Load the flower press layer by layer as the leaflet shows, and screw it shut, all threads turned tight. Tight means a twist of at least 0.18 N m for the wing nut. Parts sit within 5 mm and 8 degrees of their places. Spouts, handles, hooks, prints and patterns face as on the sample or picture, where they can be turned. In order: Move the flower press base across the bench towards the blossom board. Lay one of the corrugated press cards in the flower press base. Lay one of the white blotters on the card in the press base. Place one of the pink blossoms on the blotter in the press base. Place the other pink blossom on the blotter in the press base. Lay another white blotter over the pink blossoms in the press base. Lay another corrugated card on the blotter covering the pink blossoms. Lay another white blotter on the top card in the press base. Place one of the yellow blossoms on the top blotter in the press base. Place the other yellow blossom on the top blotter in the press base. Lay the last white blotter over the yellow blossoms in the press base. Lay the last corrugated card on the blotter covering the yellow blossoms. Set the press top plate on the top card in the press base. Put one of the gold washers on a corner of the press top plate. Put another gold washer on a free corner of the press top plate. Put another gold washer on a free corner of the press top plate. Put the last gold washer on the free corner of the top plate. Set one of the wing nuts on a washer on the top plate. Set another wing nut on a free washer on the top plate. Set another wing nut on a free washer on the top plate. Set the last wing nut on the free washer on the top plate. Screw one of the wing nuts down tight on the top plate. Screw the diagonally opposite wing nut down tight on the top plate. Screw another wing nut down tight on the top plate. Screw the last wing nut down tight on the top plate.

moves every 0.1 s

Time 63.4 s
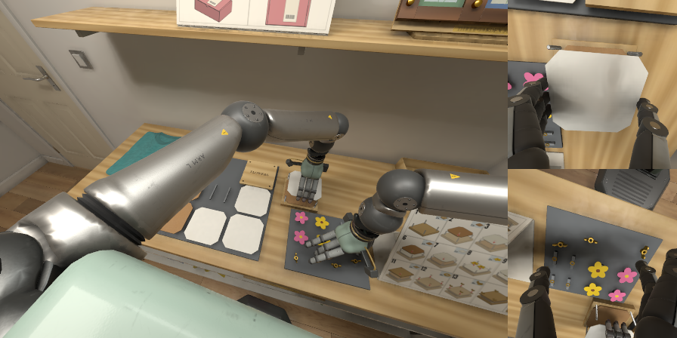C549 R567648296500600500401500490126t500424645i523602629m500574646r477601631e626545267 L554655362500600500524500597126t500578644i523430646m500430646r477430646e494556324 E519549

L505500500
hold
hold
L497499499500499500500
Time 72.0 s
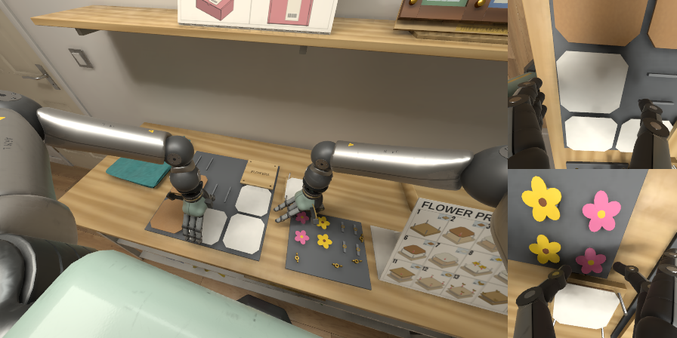C549 R547662333500600500400500493063t500458645i523601630m500539647r477600631e598556292 L456655325501600500525500597126t500581642i523420643m500420644r477421643e391548319 E519549

R500512498
R501506499
hold
hold
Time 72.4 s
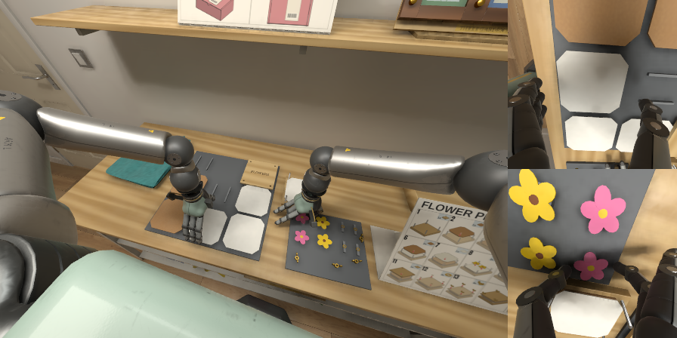C549 R547667333500600500400500494063t500458645i523601630m500539647r477600631e597558292 L456654325501600500525500597126t500581642i523420643m500420644r477421643e391548319 E519549

hold
Rt500503500m500497500r500502498
Rt500505500m500495500
Rt500505500m500495500
Rt500505500m500495500
Rt500505500m500495500r500503497
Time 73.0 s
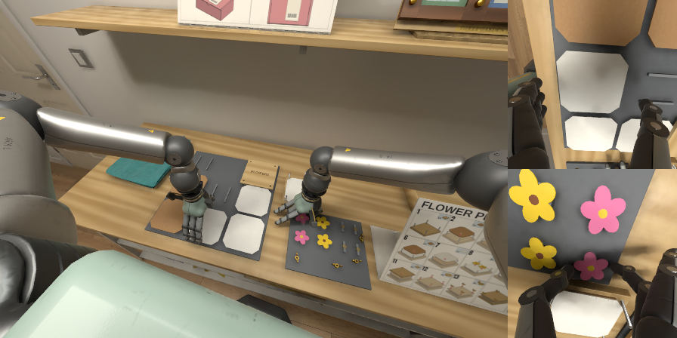C549 R547667333500600500400500494054t500463645i523601630m500534647r477599632e597558292 L456655325501600500525500597126t500581642i523420643m500420644r477421643e391548319 E519549

Rt500505500m500495500
Rt500505500m500495500
Rt500501500m500499500
Rt500502499i500500499m500497499r500502498
Rt500501500i500499501m500496499r500501499
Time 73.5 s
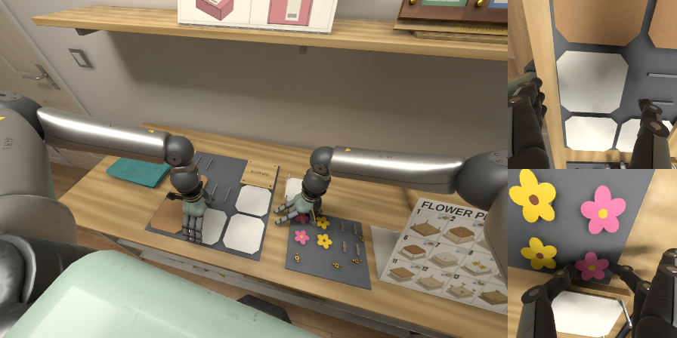C549 R547666333500600500400500494048t500466645i523601631m500532647r477599633e597558292 L456655325501600500525500597126t500581642i523420643m500420644r477421643e391548319 E519549

R500495499t500502500i500499501r500501499
R500488499r500501499e500491500
R501480498e501486501
R501473498i500499501
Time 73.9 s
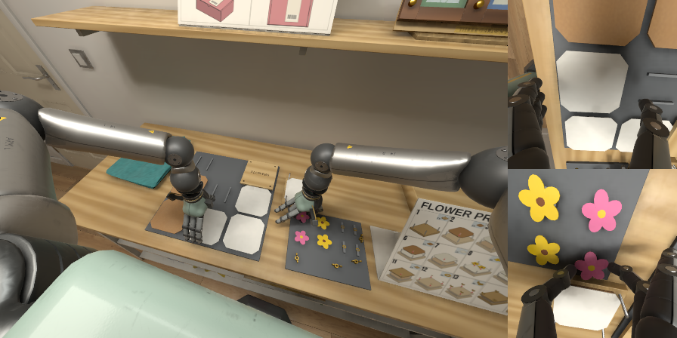C549 R547662333500600500400500494047t500466645i523599632m500531646r477596635e598555292 L456655325501600500525500597126t500581642i523420643m500420644r477421643e391549319 E519549

R500472505
R499472516
R498479529
R497491541499499500500
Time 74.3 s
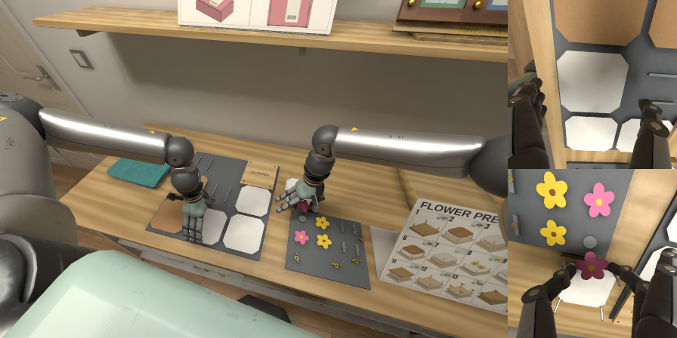C549 R547652340500600500400500494047t500466645i523599633m500531646r477596635e595549293 L456655325501600500525500597126t500581642i523420643m500420644r477421643e391549320 E519549

R496500547
R496503547
R497504537
R498503526
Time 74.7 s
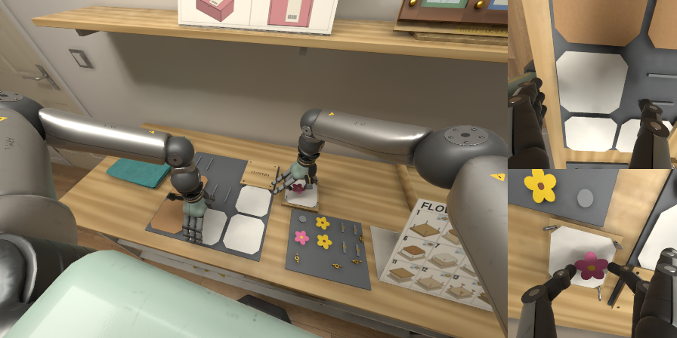C549 R545653359500600499400499493047t500466645i523598633m500531646r477596635e578552299 L456655325501600500525500597126t500581642i523420643m500420644r477421643e392549319 E519549

R500502515
R501500505501499500500
hold
R501499498501500500500
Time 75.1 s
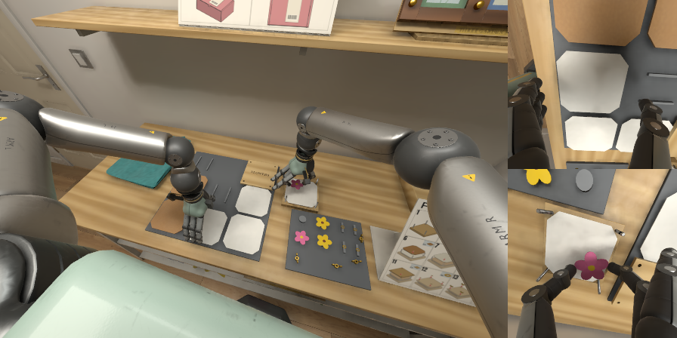C549 R545653363500600499400500492047t500466645i523598633m500531646r477596635e573554300 L456655325501600500525500597126t500581642i523420643m500420644r477421643e392549319 E519549

hold
hold
hold
hold
R502499498
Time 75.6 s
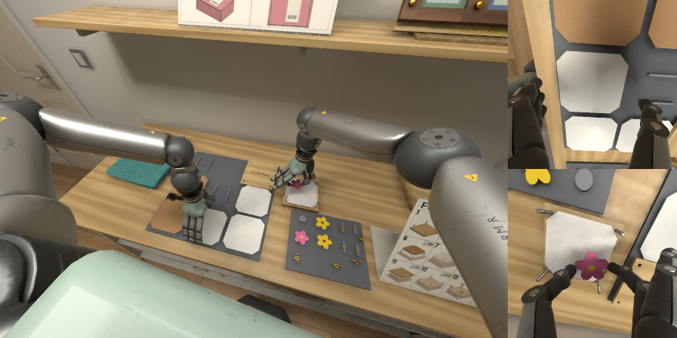C549 R545653363500600500400500492047t500466645i523598633m500531646r477596635e573554300 L456655325501600500525500597126t500581642i523420643m500420644r477421643e392549319 E519549

hold
hold
hold
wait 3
R498505499500502498500
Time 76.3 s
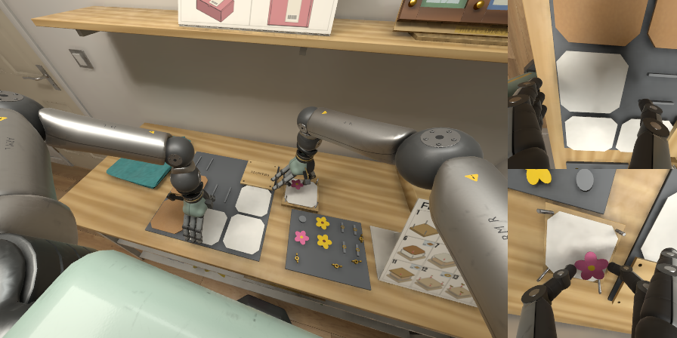C549 R545654364500600500400500492047t500466645i523598633m500531646r477596635e573554300 L456655325501600500525500597126t500581642i523420643m500420644r477421643e392549319 E519549

R496510500499503496500
R496514500
R499515499
R501516498
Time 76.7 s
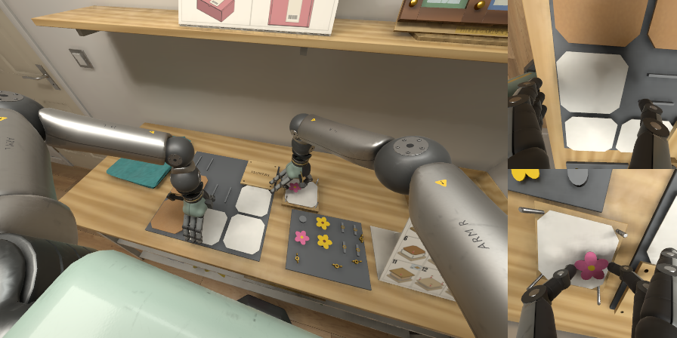C549 R544659364503600499400503495047t500466645i523598633m500531646r477596635e567558300 L456655325501600500525500597126t500581642i523420643m500420644r477421643e392549319 E519549

R501513498
R501507498
hold
hold
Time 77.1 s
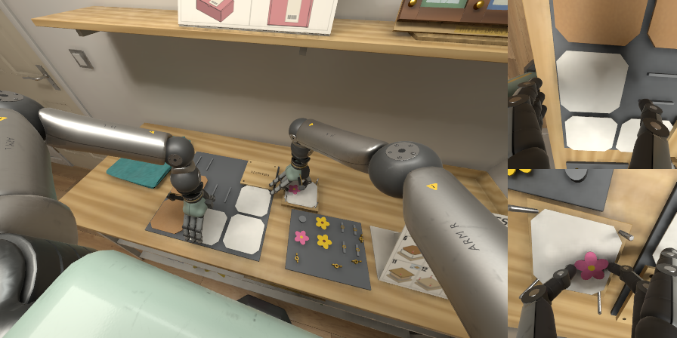C549 R544663364503600499400503494047t500466645i523598633m500531646r477596635e565561300 L456655325501600500525500597126t500581642i523420643m500420644r477421643e392549319 E519549

hold
R501499498
Rt500501500m500498500r500501499
R501499498500501500500t500501500m500499500r500501500
Rt500499500m500501500
Rm500501500r500501499
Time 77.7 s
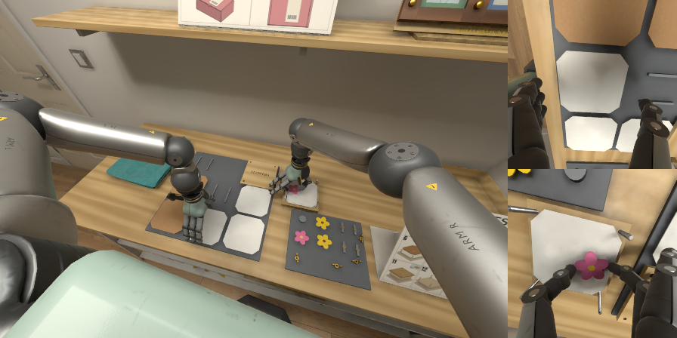C549 R544663364503600499400503495048t500466645i523598633m500531647r477595636e565561300 L456655325501600500525500597126t500581642i523420643m500420644r477421643e392549319 E519549

Rt500498500m500501500r500500501
Rt500498500m500502500r500501500
Rt500495500m500505500
Ri500502498m500505500r500503497
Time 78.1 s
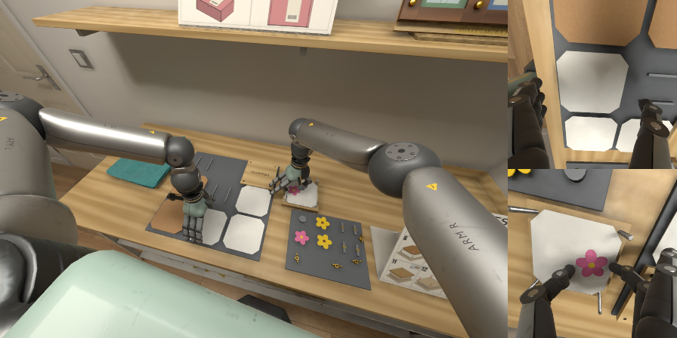C549 R544663364503600499400503495051t500464645i523598633m500533647r477596635e565561300 L456655325501600500525500597126t500581642i523420643m500420644r477421643e392549319 E519549

Ri500503497m500504500r500505496
Rr500505496
Ri500504496r500504497
hold
Ri500504496r500501499
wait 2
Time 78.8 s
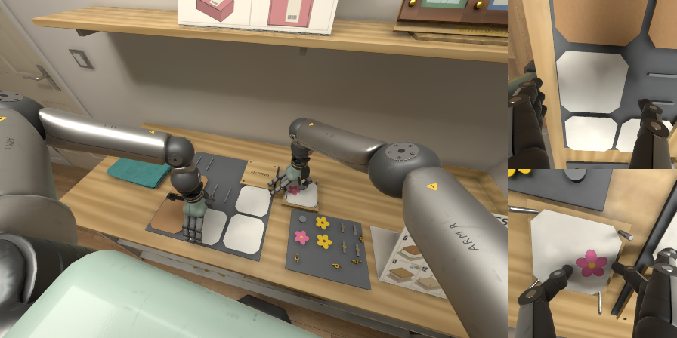C549 R544663364503600499400503495059t500460645i523598633m500537647r477601630e565561300 L456655325501600500525500597126t500581642i523420643m500420644r477421643e392549319 E519549

R500492498t500498500m500502500r500502498
R501484497i500504496
R501476496t500499500e506482500
R501474493500498500500
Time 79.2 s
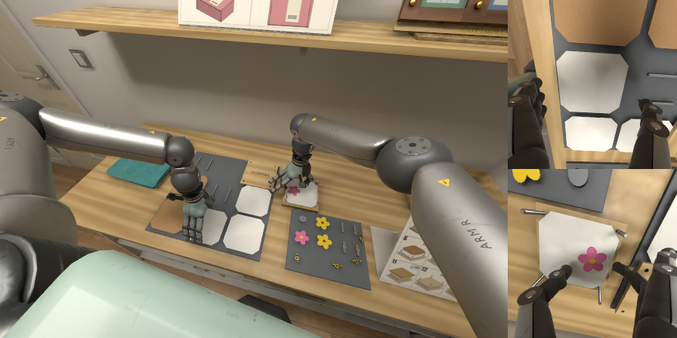C549 R544659364503600499400503495062t500459645i523598634m500539647r477601631e568556300 L456655325501600500525500597126t500581642i523420643m500420644r477421643e392549319 E519549

R501480481500493500500
R501490467500488501500
R502498457500484501500i500504496
R502501453500483501500
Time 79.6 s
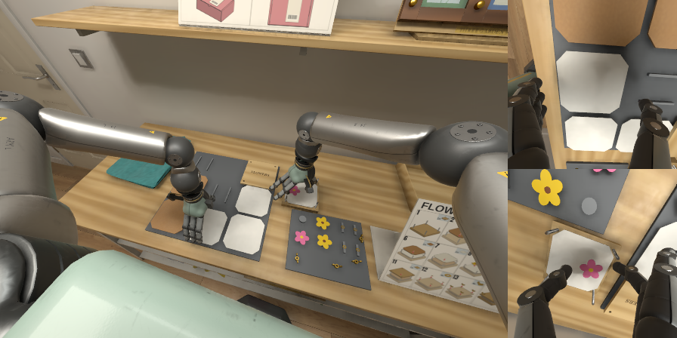C549 R544652354503600500402503482062t500459645i523597634m500539646r477601631e583549297 L456655325501600500525500597126t500581642i523420643m500420644r477421643e392549319 E519549

R501503453500483501500
R500503454499483501500e525494490
R500503453499483501500i500504497e522495490
R501503453499483501500e521497490
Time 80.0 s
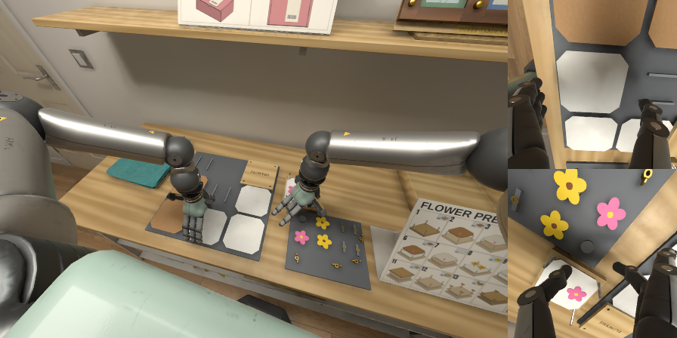C549 R544654332502600501411502455062t500459645i523597634m500539646r477601631e595547293 L456655325501600500525500597126t500581642i523420643m500420644r477421643e391549319 E519549

R501504456499484502500e520498490
R501505461499486502500i500504496
R501504470500490501500
R500502481500493500500i500504497
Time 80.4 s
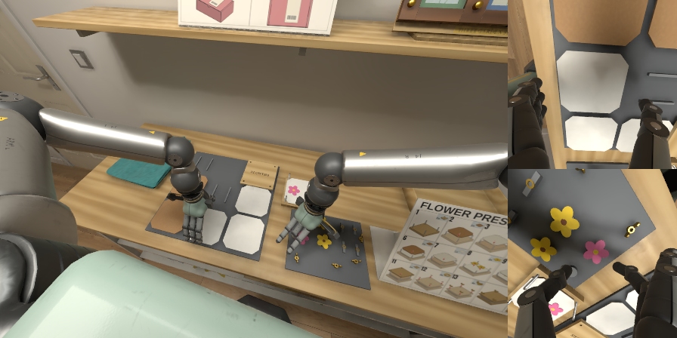C549 R544656316500600500421500438062t500459645i523600632m500539646r477601631e602547289 L456655325501600500525500597126t500581642i523420643m500420644r477421643e391549319 E519549

R500501491i500502498
Ri500503497
R501500499
hold
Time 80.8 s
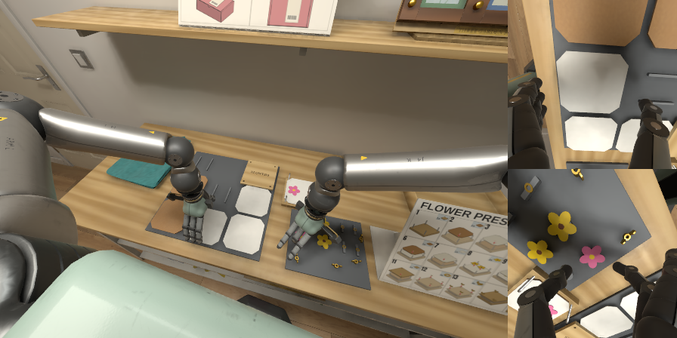C549 R544657313500600500424500435062t500459645i523602629m500539646r477601631e603547289 L456655325501600500525500597126t500581642i523420643m500420644r477421643e392549319 E519549

hold
hold
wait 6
R499507500
R499515500500501500500
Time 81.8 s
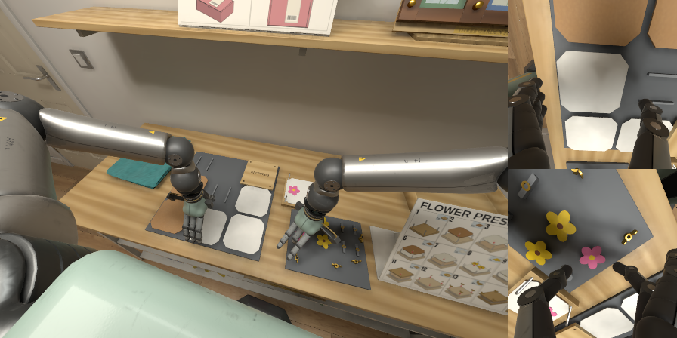C549 R544658313500600500424500435062t500459645i523603629m500539646r477601631e602548289 L456655325501600500525500597126t500581642i523420643m500420644r477421643e391549319 E519549

R499518499
R500517499
R500515499
R500512499
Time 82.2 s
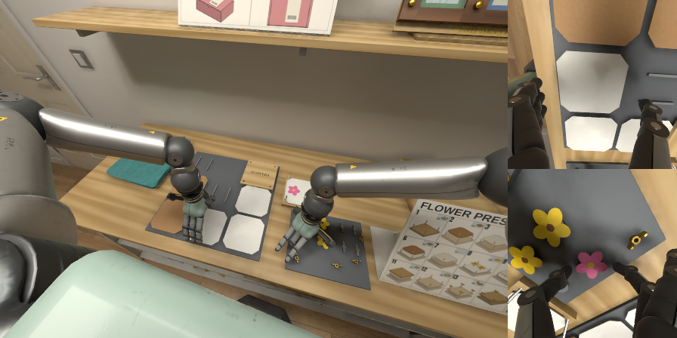C549 R543666313500600500424500435062t500459645i523603629m500539646r477601631e601553290 L456655325501600500525500597126t500581642i523420643m500420644r477421643e392549319 E519549

R501506498
hold
R501499499
hold
Rt500502500m500498500r500502498
Rt500505500m500495500
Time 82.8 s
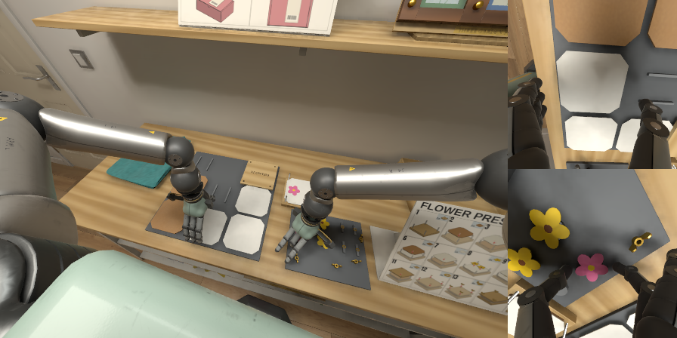C549 R543667313500600500424500436061t500460645i523603629m500538647r477601631e601555290 L456655325501600500525500597126t500581642i523420643m500420644r477421643e392549319 E519549

hold
Rt500505500m500495500r500502498
Rt500505500m500495500
Rt500505500m500495500
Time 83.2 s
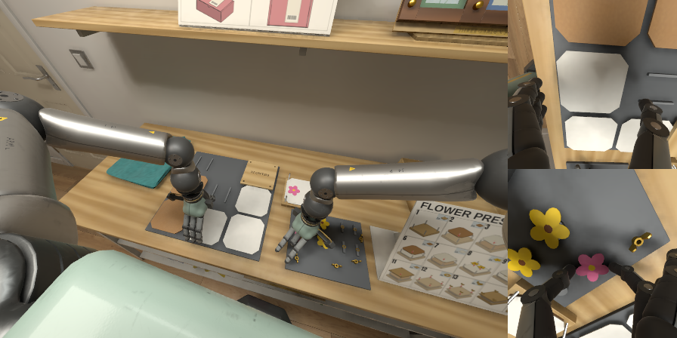C549 R543667313500600500424500436050t500465645i523603629m500533647r477600631e601555290 L456655325501600500525500597126t500581642i523420643m500420644r477421643e392549319 E519549

Rt500505500m500495500
Rt500501500m500499500
R500498499t500502499i500497503m500497499r500501499
R500492499i500495504m500496499r500499500
R500485499t500503499i500495504m500495499
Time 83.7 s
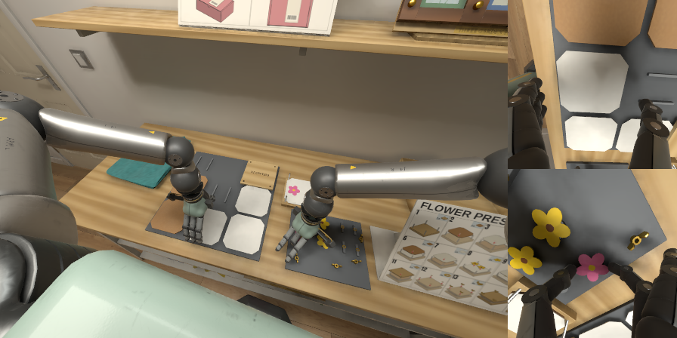C549 R543665313500600500424500435047t500466645i523599632m500531646r477597634e601554290 L456655325501600500525500597126t500581642i523420643m500420644r477421643e391549319 E519549

R501478498e503485498
R501474500i500497502r500502498e502481498
R503473507500501500500e504481497
R507475516e501484498
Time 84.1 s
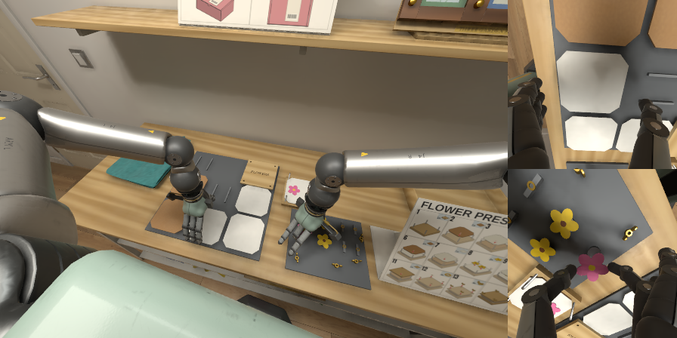C549 R544654316500600500423500436047t500467645i523596634m500531646r477594636e603546289 L456655325501600500525500597126t500581642i523420643m500420644r477421643e391549319 E519549

R511484529e499491500
R514494540e492495504
R516499545
R516499546500500500500
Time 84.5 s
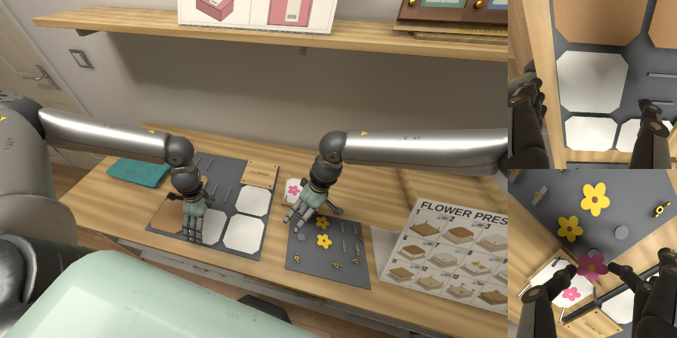C549 R550651334500600500423500436047t500467645i523595635m500531646r477594636e600543290 L456655325501600500525500597126t500581642i523420643m500420644r477421643e391549319 E519549

R516500544
R516500544
R514502542
R513504537
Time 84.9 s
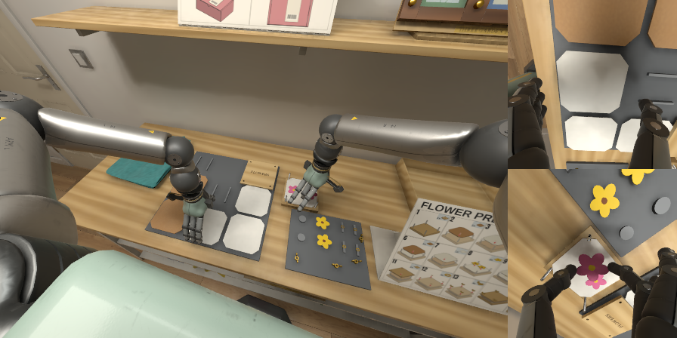C549 R556652351499600499423499436047t500467645i523595635m500531646r477594636e591546294 L456655325501600500525500597126t500581642i523420643m500420644r477421643e391549319 E519549

R510504527501501500500
R507502517
R504501507
R502500500500500500500
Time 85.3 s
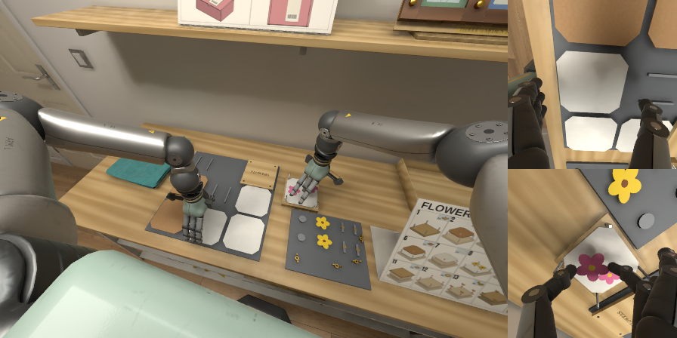C549 R559653360499600500423499437047t500467645i523595635m500531646r477594636e586548297 L456655325501600500525500597126t500581642i523420643m500420644r477421643e391549319 E519549

hold
hold
hold
R500499499
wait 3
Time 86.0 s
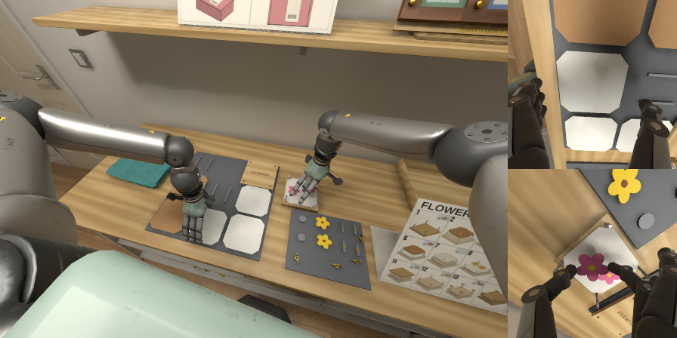C549 R559653360499600500423499436047t500467645i523595635m500531646r477594636e585549297 L456655325501600500525500597126t500581642i523420643m500420644r477421643e391549319 E519549

R501505500500500499500
R500511501500500498500
R500514500500500498500
R501515499
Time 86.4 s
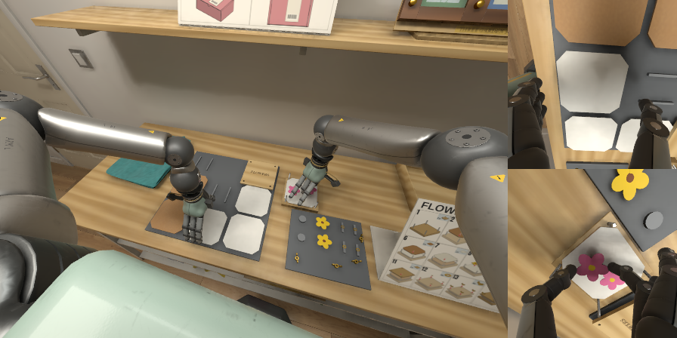C549 R559658361502600499423501436047t500467645i523595635m500531646r477594636e582552298 L456655325501600500525500597126t500581642i523420643m500420644r477421643e391549319 E519549

R500515498
R500513498
R501507499
R501501499
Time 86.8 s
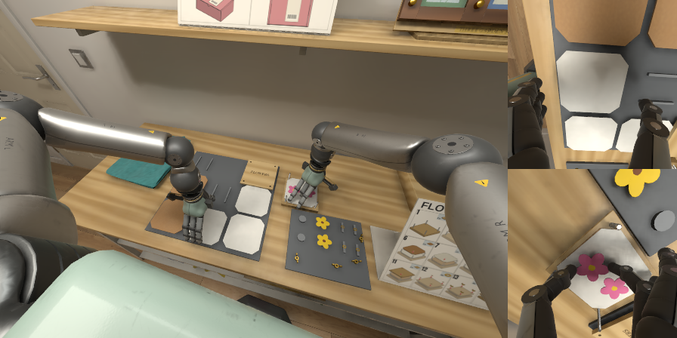C549 R559663360502600499423501436047t500467645i523595635m500531646r477594636e581556298 L456655325501600500525500597126t500581642i523420643m500420644r477421643e391549319 E519549

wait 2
Rt500501500m500498500r500502498
Rt500499500m500499500r500501500
Rm500501500
Rt500499500
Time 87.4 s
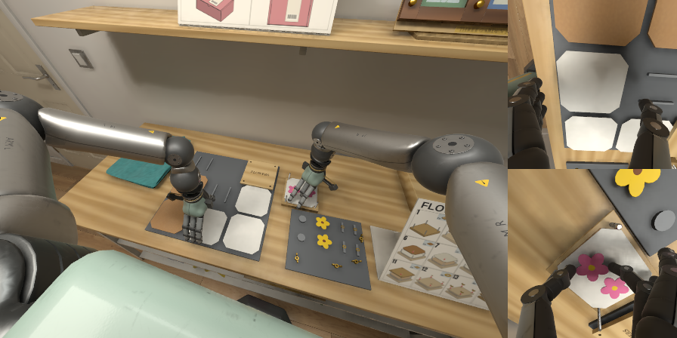C549 R559663360502600499423501436049t500465645i523595635m500532647r477594636e581555298 L456655325501600500525500597126t500581642i523420643m500420644r477421643e391549319 E519549

Rt500499500m500502500r500500501
Rt500498500r500498502
Rt500495500m500505500r500500501
Ri500504497r500505496
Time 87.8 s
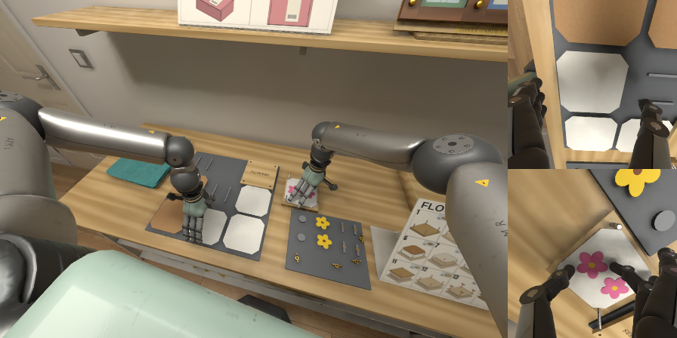C549 R559663360502600499423501436054t500463645i523595635m500535647r477594637e581555298 L456655325501600500525500597126t500581642i523420643m500420644r477421643e391549319 E519549

Ri500505496m500504500r500506495
Ri500506496
Ri500504497r500504496
hold
Rr500507494
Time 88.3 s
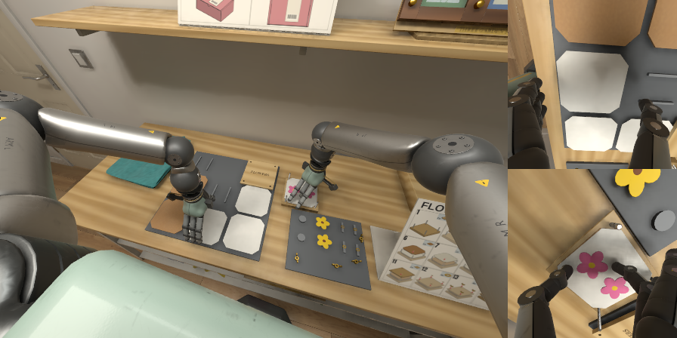C549 R559663360502600499423501436059t500461645i523602630m500537646r477597634e581555298 L456655325501600500525500597126t500581642i523420643m500420644r477421643e391549319 E519549

hold
hold
R500491498t500498500m500502500r500502498
R500482498
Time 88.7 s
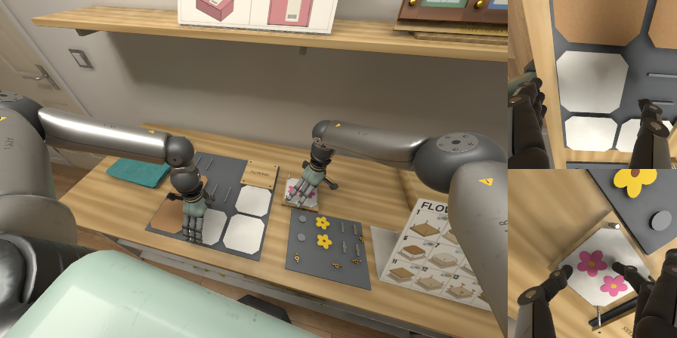C549 R559661360502600500423501436060t500460645i523602630m500538646r477603629e581555298 L456655325501600500525500597126t500581642i523420643m500420644r477421643e391549319 E519549

R501474498e503482500
R501471496e505479499
R502471489e513479495
R504477478e522483491
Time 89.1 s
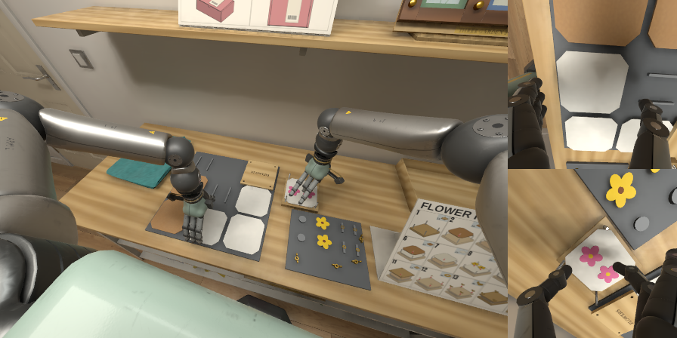C549 R560649357502600500423501437062t500459645i523602630m500539646r477603629e586545296 L456655325501600500525500597126t500581642i523420643m500420644r477421643e392549319 E519549

R507487464500501500500e534486485
R509496452500502500500e539489481
R509500445500502501500
R509500446
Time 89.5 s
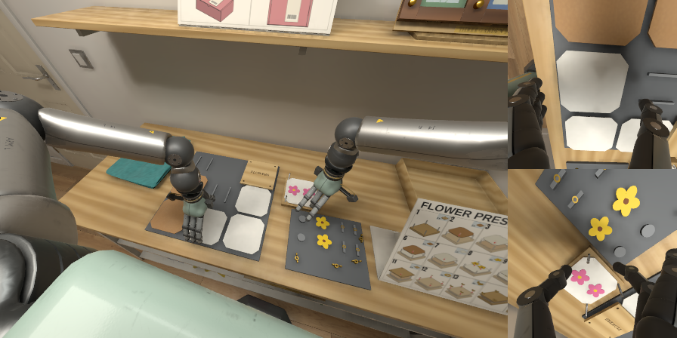C549 R563647337501600500421501438062t500459645i523602630m500539646r477603629e602540288 L456655325501600500525500597126t500581642i523420643m500420644r477421643e391549319 E519549

R509501446500501501500
R508501446500502501500
R509501446
R509501447499501501500e525499476
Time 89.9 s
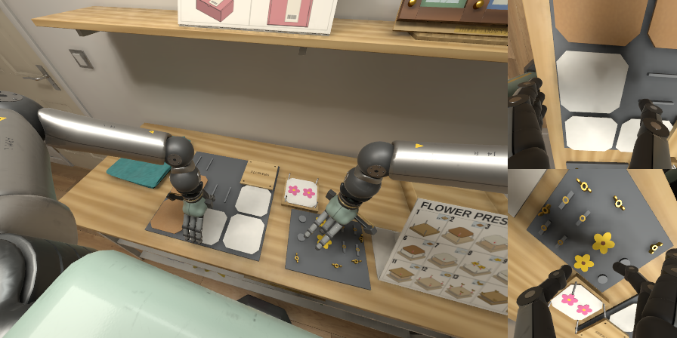C549 R567648314501600501420501440062t500459645i523602630m500539646r477603629e617540277 L456655325501600500525500597126t500581642i523420643m500420644r477421643e391549319 E519549

R508501448499502501500e522498477
R507500453
R506500464500501500500
R504501476
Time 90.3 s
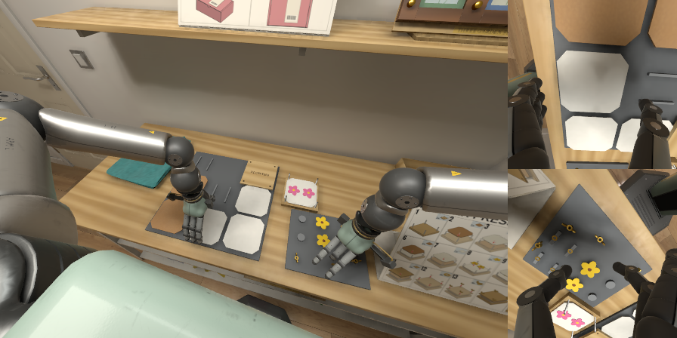C549 R569648298500600501419500442062t500459645i523602630m500539646r477603629e626540268 L456655325501600500525500597126t500581642i523420643m500420644r477421643e391549320 E519549

R502500488
hold
hold
R500500499
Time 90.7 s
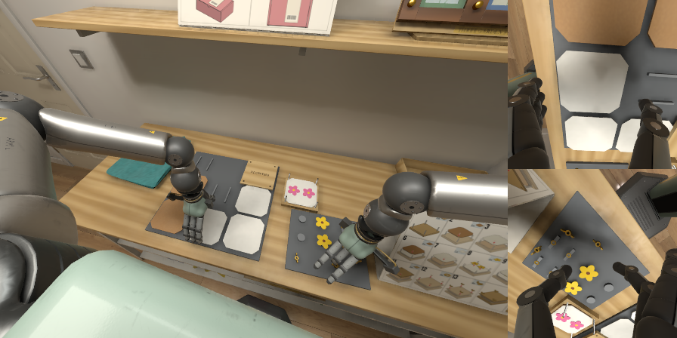C549 R570648295500600500419500442062t500459645i523602630m500539646r477603629e627541266 L456655325501600500525500597126t500581642i523420643m500420644r477421643e391549319 E519549

L500500499
L500505498
L500511497499499500500
L500517497
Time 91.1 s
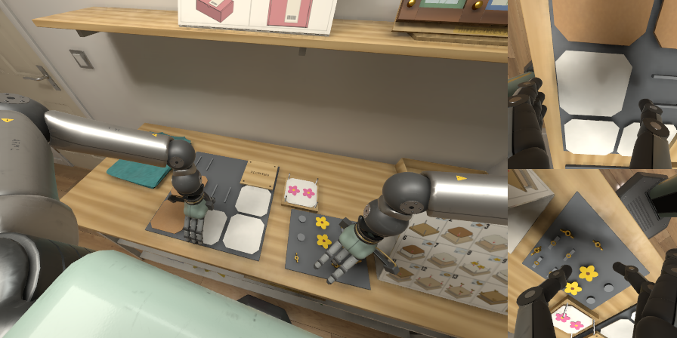C549 R570649295500600500419500442062t500459645i523602630m500539646r477603629e627541266 L456659325501600499524501597126t500581642i523420643m500420644r477421643e392550320 E519549

L501520498500499499500
L501518498
L500513498e503512500
L500511499e501512500
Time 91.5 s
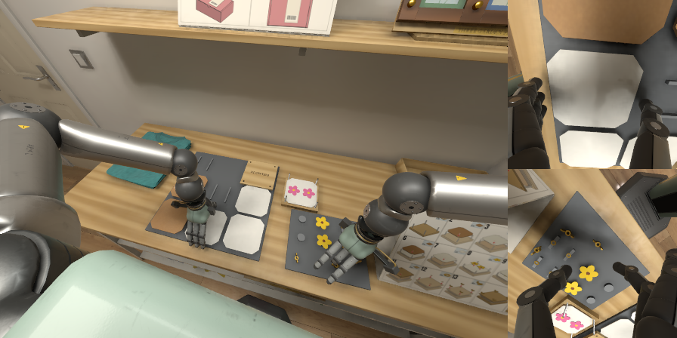C549 R570649295500600500419500442062t500459645i523602630m500539646r477603629e627541266 L456666325501600499523500597126t500581642i523420643m500420644r477421643e393555321 E519549

L500509499e501510500
L500505499e500506500
Le500502500
hold
